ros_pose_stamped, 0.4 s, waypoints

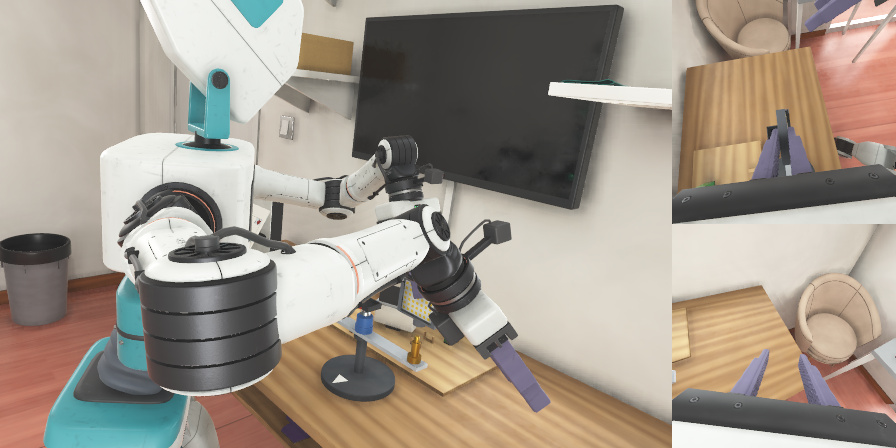R 507 -319 253, 67 0 -74, 0 -100 0, 54. L 464 -32 259, 22 -36 -91, -85 -52 0, 15. Base. Camera 150 -849 600, 16 95 -26, 99 -14 9
right_pose: {position: {x: 0.5071, y: -0.3193, z: 0.2532}, orientation: {x: -0.933, y: 0.000, z: -0.360, w: 0.001}}
right_gripper: {position: 0.0543}
left_pose: {position: {x: 0.4636, y: -0.0320, z: 0.2592}, orientation: {x: 0.852, y: -0.477, z: 0.186, w: 0.105}}
left_gripper: {position: 0.0152}
base: {forward: 0.0000, left: 0.0000, turn_left: 0.000}

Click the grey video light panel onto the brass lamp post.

right_pose: {position: {x: 0.5070, y: -0.3192, z: 0.2533}, orientation: {x: -0.933, y: 0.000, z: -0.360, w: 0.002}}
left_pose: {position: {x: 0.4632, y: -0.0318, z: 0.2484}, orientation: {x: 0.852, y: -0.478, z: 0.188, w: 0.105}}
left_gripper: {position: 0.0004}
